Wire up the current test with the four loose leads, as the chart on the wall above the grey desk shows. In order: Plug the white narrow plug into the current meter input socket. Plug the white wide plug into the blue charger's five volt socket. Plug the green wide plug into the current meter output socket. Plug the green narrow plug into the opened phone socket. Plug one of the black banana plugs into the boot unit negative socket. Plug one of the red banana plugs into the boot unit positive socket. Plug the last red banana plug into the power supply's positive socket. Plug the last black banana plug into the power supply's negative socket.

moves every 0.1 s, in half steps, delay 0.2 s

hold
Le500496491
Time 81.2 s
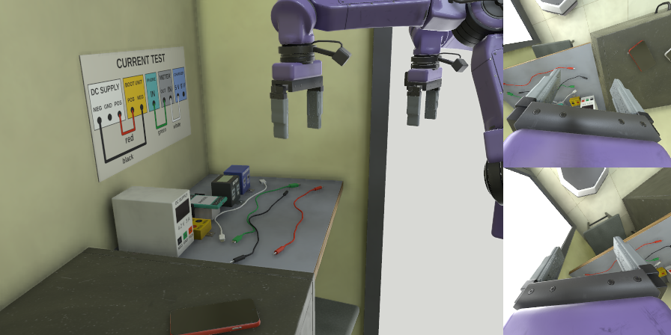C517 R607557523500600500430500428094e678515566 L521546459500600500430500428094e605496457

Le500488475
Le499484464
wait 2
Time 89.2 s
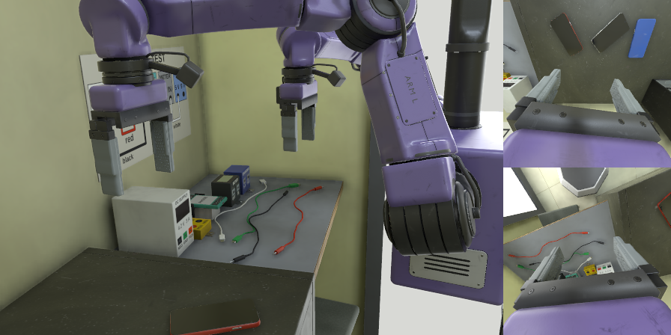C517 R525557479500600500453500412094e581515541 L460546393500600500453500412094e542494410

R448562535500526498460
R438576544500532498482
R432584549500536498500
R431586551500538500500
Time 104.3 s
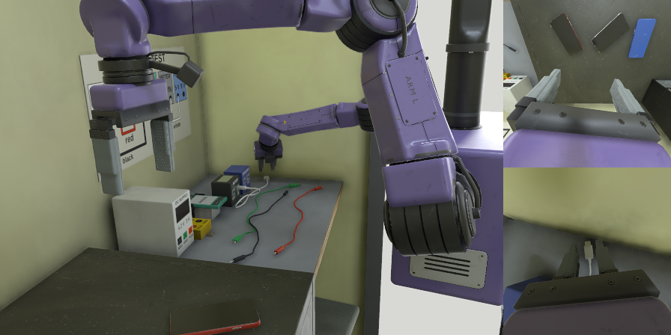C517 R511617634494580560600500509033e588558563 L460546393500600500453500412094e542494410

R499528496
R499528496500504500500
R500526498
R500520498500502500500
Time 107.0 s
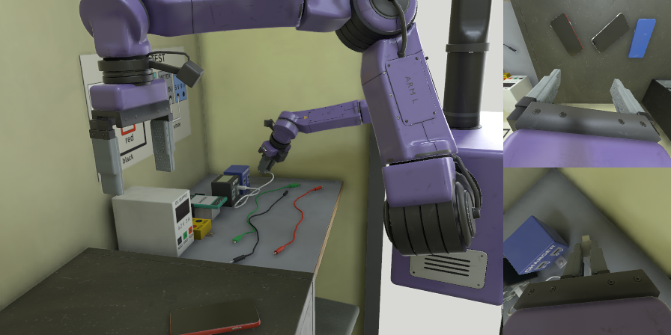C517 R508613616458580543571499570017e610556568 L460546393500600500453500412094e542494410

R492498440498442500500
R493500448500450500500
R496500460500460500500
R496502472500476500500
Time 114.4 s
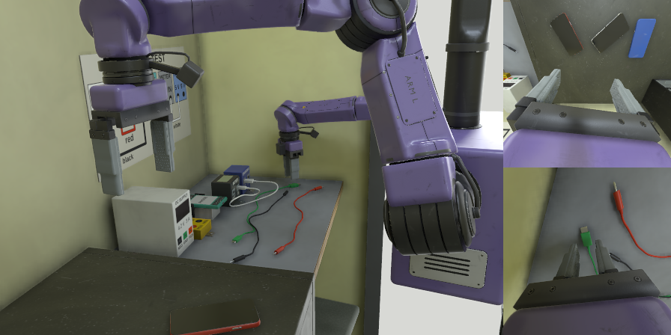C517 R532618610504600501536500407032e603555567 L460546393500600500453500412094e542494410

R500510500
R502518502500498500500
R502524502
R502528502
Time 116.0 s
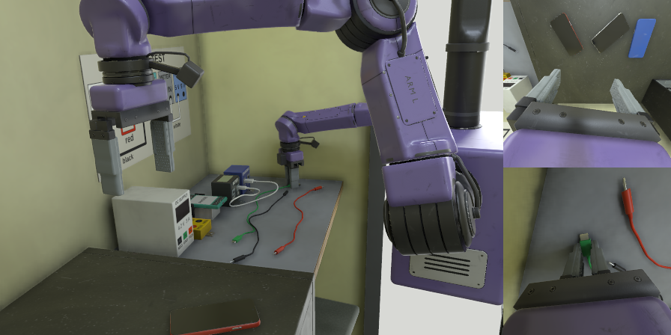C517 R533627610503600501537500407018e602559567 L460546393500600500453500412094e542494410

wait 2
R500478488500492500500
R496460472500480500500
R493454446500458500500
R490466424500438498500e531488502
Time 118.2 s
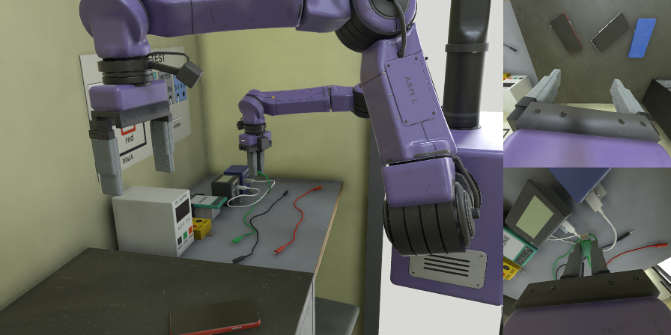C517 R500605578498600502568499573018e583547559 L460546393500600500453500412094e542494410

R488548462498442500500
R494548481500454500500
R499532494500472500500
hold
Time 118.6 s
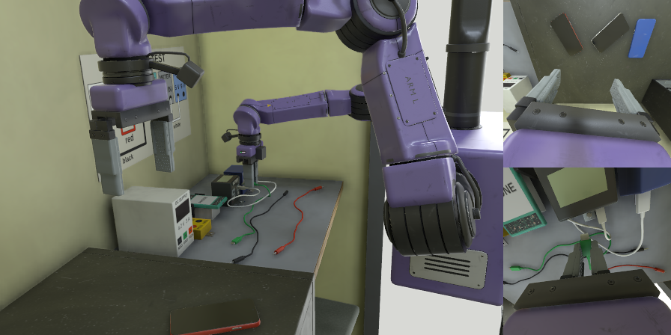C517 R497612570498600501536500593018e581549559 L460546393500600500453500412094e542494410

hold
hold
R500500500500500500500
R498502502
R493508504
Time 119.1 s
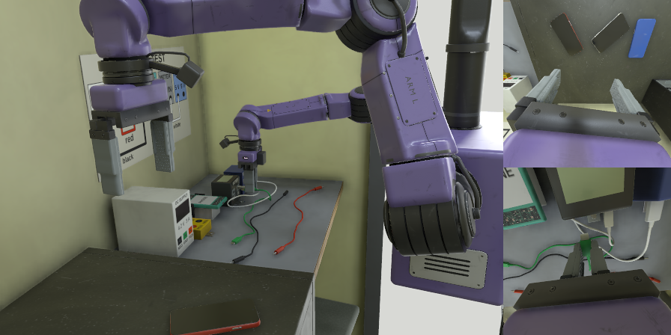C517 R497614569498600501531500595018e581550559 L460546393500600500453500412094e542494410

R485516507
R477516507
R473514508
R475506507
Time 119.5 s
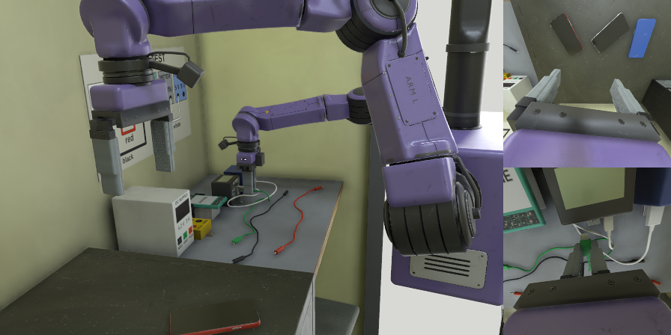C517 R495616570498600501531500595018e579551558 L460546393500600500453500412094e542494410

R479502506500500502500
R483500506
R487500505
R489500504
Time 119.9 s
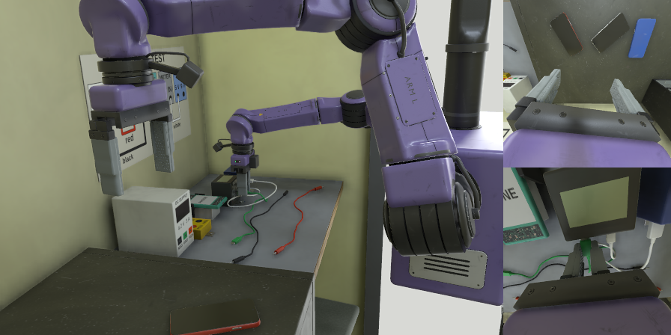C517 R491617572498600501531500595018e574552556 L460546393500600500453500412094e542494410

R491500504
R491500504
hold
hold
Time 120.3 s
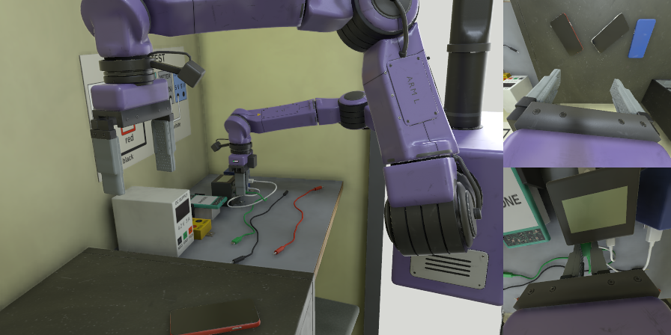C517 R490617572498600500531500595018e572553554 L460546393500600500453500412094e542494410

hold
hold
R491500504
R485500507
R481500508503500504500
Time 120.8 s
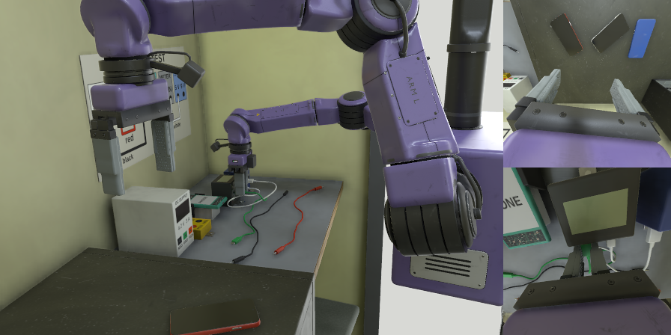C517 R489617572498600500531500595018e571553553 L460546393500600500453500412094e542494410

R477502509
R473502510
R470502512504500507500
R468502513
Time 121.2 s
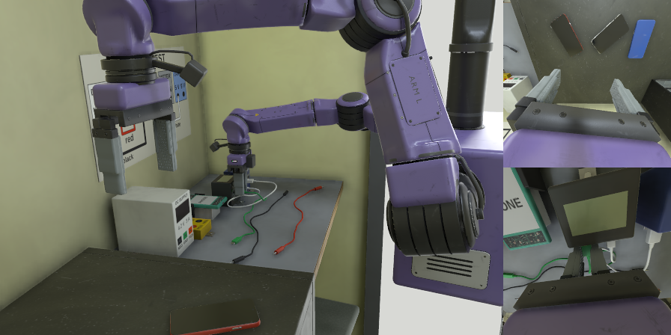C517 R489617572499600500531500595018e569554552 L461545393500600500453500412094e542494410

R464502514
R464502514 L488506502
hold
hold
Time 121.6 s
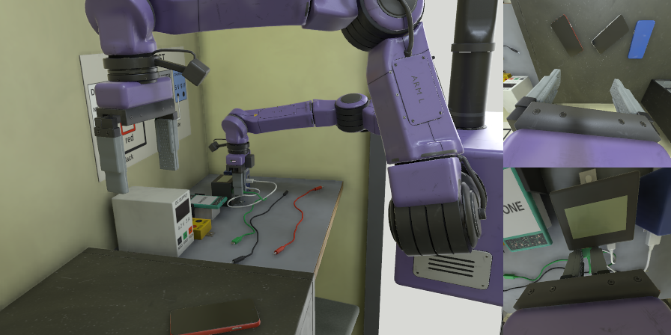C517 R488617572498600500531500595018e568555551 L462545393499600500453500412094e542494410

R469502510 L485506505
hold
R471502510
R483502506503500505500
R496500503501500504510
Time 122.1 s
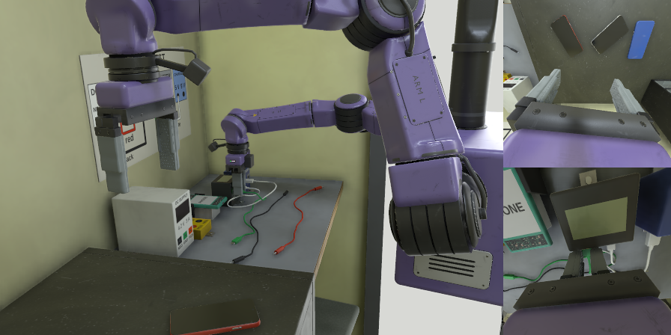C517 R488617572498600500531500595017e567555550 L462545393499600500453500412094e542494410

R500500502500500502509 L487506505
L493504504
R506498501 L502500502
R510492500 L505496503
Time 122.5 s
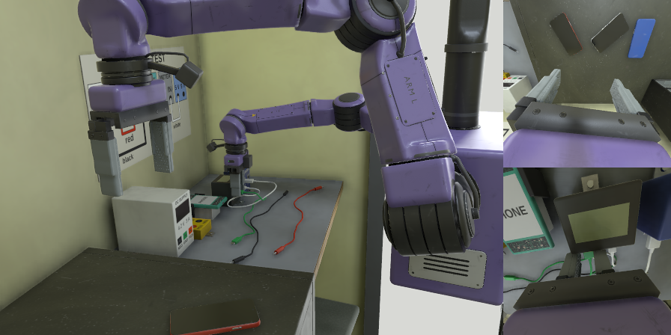C517 R486618572498600501530500595026e569554552 L459546393500600500453500412094e542494410

R518472498500498502500
R522450489500490500500
R517436462500472500500
R506438429500452500503 L502500498
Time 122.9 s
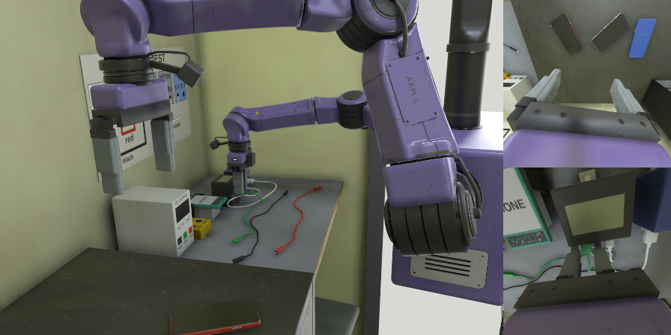C517 R490613572497600501529500596026e573551554 L460546394500600500453500412094e542494410

R497456396500438500500e508476500 L503500495
R491478377500434500500 L501500494
R489494368498432500500
R488500366498432500500
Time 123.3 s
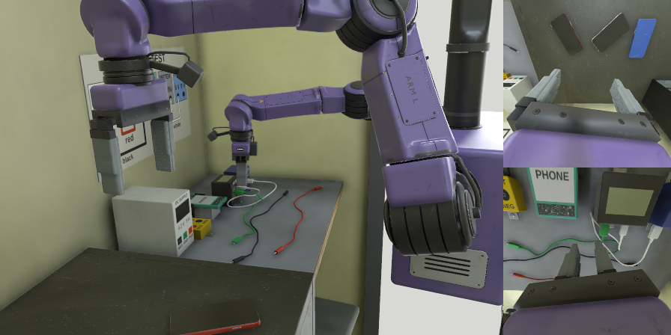C517 R490605557496600500496499600029e576546555 L460546393500600500453500412094e542494410

R490500365498432500500
R492500365500432500500
R493506367500434500500 L502500500
R492514371500436498500
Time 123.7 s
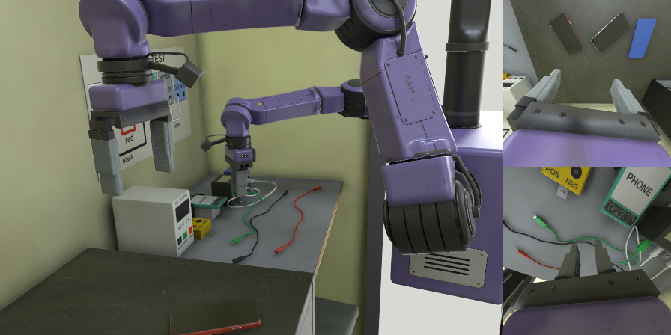C517 R488605536496600499461500592029e573544553 L460546393500600500453500412094e542494410

R492534391498440498500
R493554418498446500500
R496564452498458500500
R499562478498472500500
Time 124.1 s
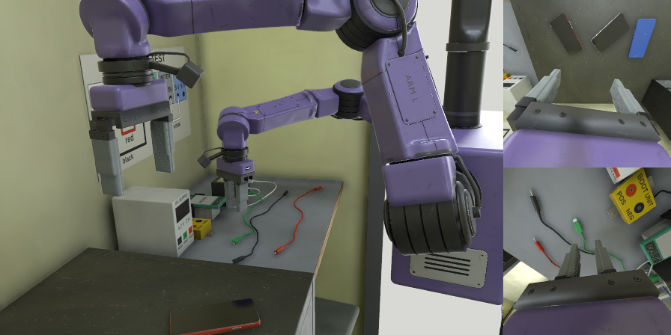C517 R487610513498600498426500567029e565545546 L460546393500600500453500412094e542494410

R501542494500486500500
R502522500
hold
R500500500
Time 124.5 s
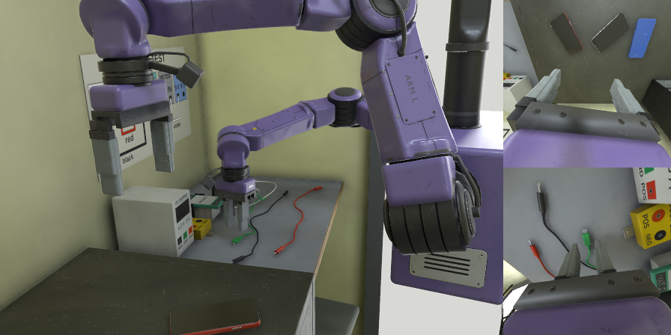C517 R487618510498600497418500557029e563549545 L460546394500600500453500412094e542494410

hold
R500502500
R500512502498498500500
R500526502498496500500
R500532502500494500500
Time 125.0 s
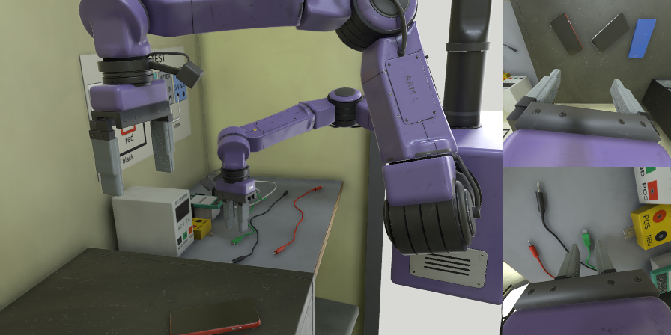C517 R487619510498600497418500557029e563550545 L460546393500600500453500412094e542494410

R500534500500494500500
R500528500
R502524500
R502516500
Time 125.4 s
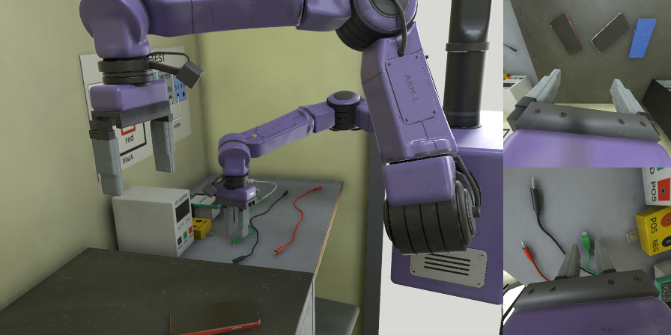C517 R486624510498600497416500554029e562552545 L460546393500600500453500412094e542494410

R500510500
R500506500
hold
hold
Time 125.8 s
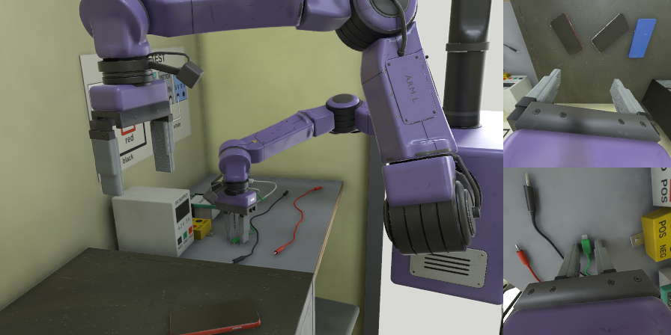C517 R487627510498600497416500554029e562554545 L460546393500600500453500412094e542494410

R500500500500500500471
hold
hold
hold
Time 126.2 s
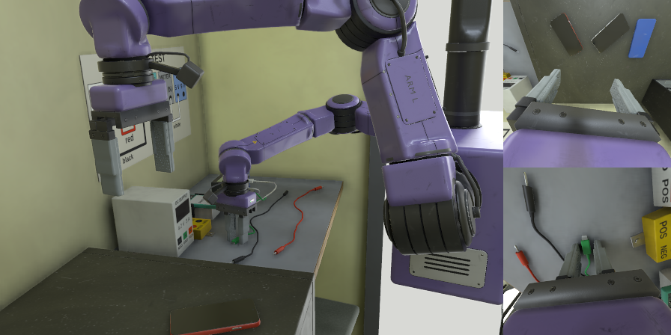C517 R487627510498600497416500554014e562554546 L460546393500600500453500412094e542494410

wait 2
R500468500500508500500
R500436500500518500500
R499400504500538500500
R503388514500558500500
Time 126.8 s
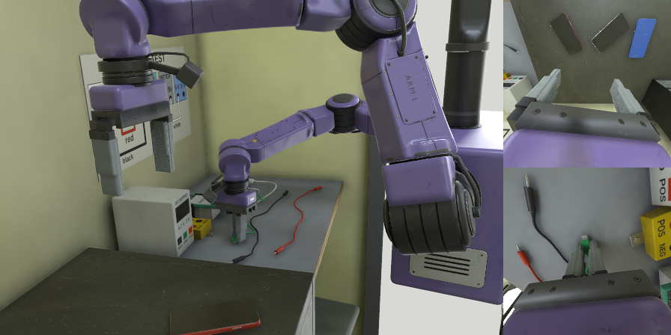C517 R486623510498600497418500558013e563551546 L460546394500600500453500412094e542494410

R506406550500570500500
R513438591500576500500
R515470623500578500500
R516488636500578500500
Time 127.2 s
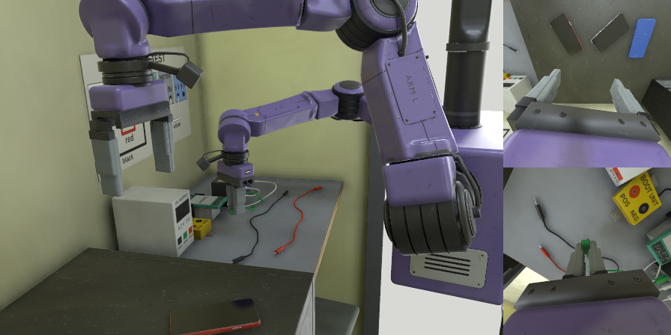C517 R487606517496600498446500584013e568544548 L460546393500600500453500412094e542494410

R516498638500576500500
R515500634502576500500
R515504621502570500500
R514510607502564500500
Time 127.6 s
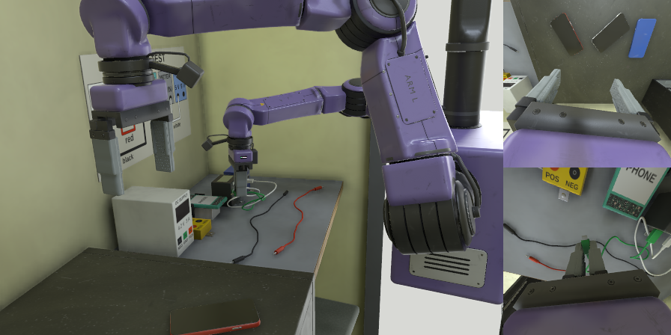C517 R490605542495600499491501600013e575544555 L460546394500600500453500412094e542494410

R511522583500552500500
R506530560500542500500
R503526532502526500500
R500514512
